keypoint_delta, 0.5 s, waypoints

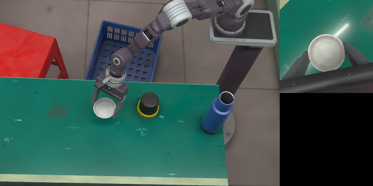R 11 1567 716, -18 94 -30, -87 -1 50, 83. Camera 1658, 8 89 45, 100 -9 0

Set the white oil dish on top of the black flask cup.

R620459531494500507511501496
